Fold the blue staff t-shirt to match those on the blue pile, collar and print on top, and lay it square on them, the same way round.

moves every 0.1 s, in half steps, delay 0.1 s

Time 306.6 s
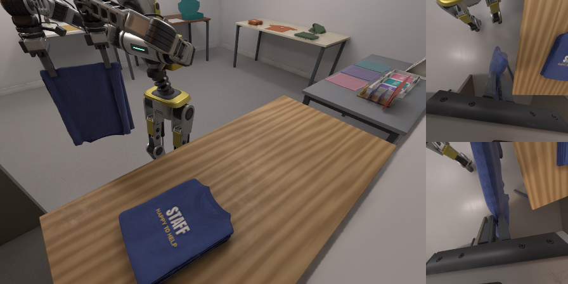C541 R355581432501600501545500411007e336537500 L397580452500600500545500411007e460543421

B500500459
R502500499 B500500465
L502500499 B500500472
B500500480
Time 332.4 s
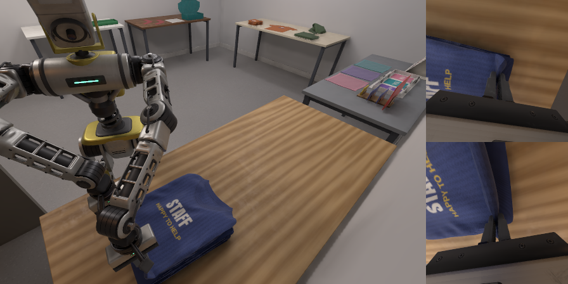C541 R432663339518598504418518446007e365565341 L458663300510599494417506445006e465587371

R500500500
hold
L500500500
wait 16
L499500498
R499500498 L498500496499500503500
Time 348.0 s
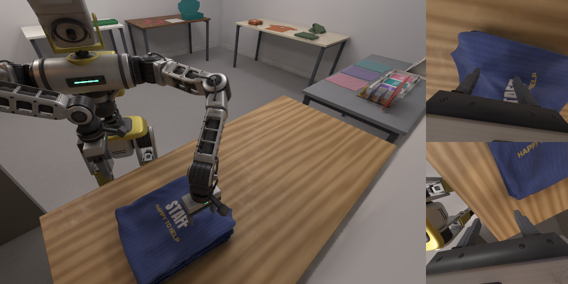C541 R418629362500600500533500406073e354546344 L497659334500600501416500445072e507577400

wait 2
L502504499
L502508499498500501500
L499512498
L500512500
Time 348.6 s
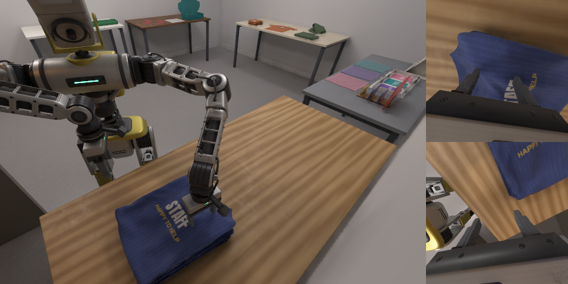C541 R418629362500600500533500406073e354546344 L497660334500600500416500445072e507577400

L500512500
L500512500
L500512500
L502512499
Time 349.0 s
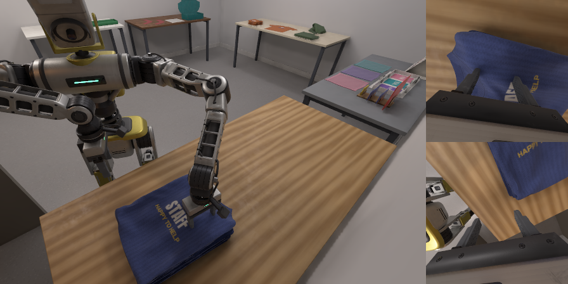C541 R418629362500600500533500406073e354546344 L497663334500600500416500445072e507579400

L502512499
L500512500
L500512500
L500510500e496498491
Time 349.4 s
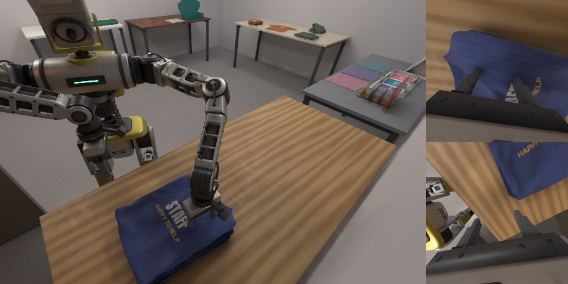C541 R418629362500600500533500406073e354546344 L497665334500600500416500445072e507580400

L500512500e495498494
L499510498
L500514500
L500514500
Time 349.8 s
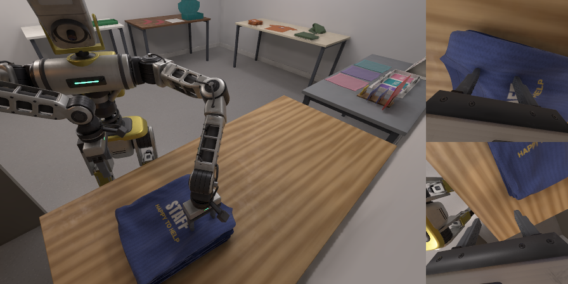C541 R418629362500600500533500406073e354546344 L497667334500600500416499445072e506580399

L501514502
L501514502
L501514502
L500500500
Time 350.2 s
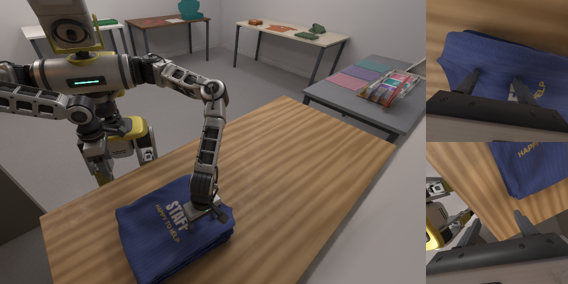C541 R418629362500600500533500406073e354546344 L497669334500600499416499445072e506581398

hold
L501502502
hold
hold
hold
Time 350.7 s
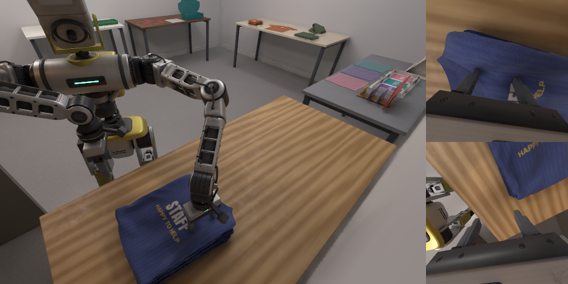C541 R418629362500600500533500406073e354546344 L497669334500600500416499445072e506581398

R500496500 L501500502
R500488500e500488500 L501492502e500488500
R500482500e500480500 L500484500e500482500
R502482499e500482500 L500484500e499482498
R500494500e502492499
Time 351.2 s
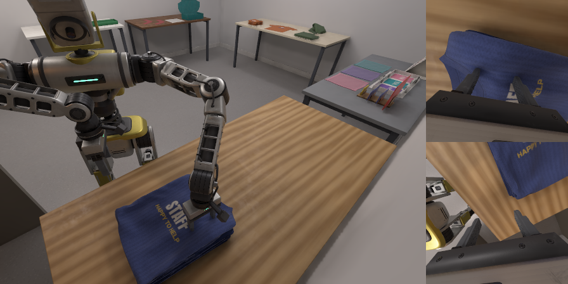C541 R418627362500600500533500406073e353544344 L497667334500600500416499445072e506579398

Re501498497
hold
hold
R500500500 L500500500
hold
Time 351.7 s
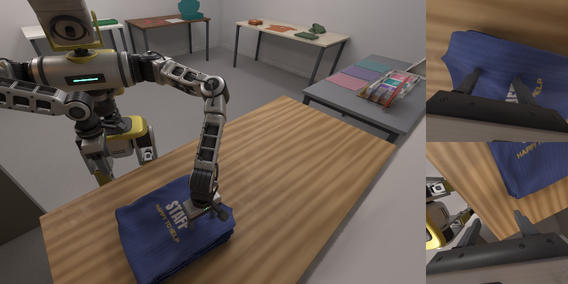C541 R418626362500600500533500406073e353544345 L497666334500600500416500445072e506578398

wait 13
L500480500
L500462500
L500452500
L500450500
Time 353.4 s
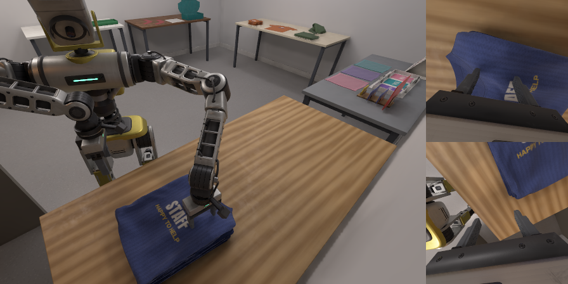C541 R418626362500600500533500406073e353544345 L497661334500600500416500445072e506576399

L500446500
L500444500
L500442500e502466508
L500440500e503468505
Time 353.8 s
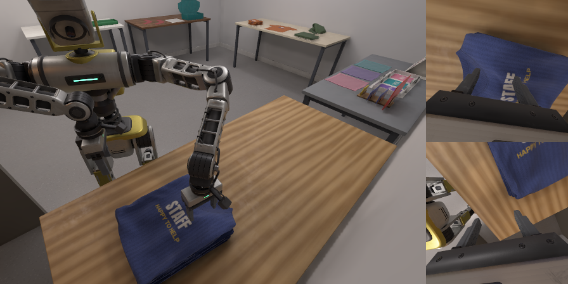C541 R418626362500600500533500406073e353544345 L497649334500600499416499445072e508571402

L500438500e502470508
L503440501e504476509
L504442503e502478510
L504442503
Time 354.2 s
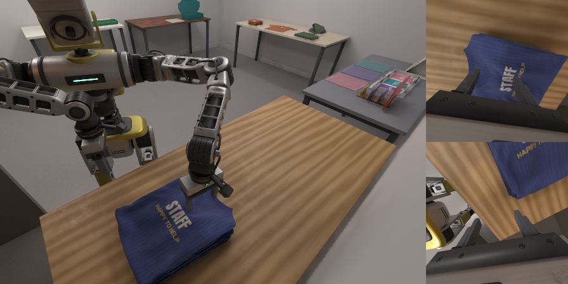C541 R418626362500600500533500406073e353544345 L497636334500600500416500445072e508565404

L504446503
L504450503
L504454503
L503460501
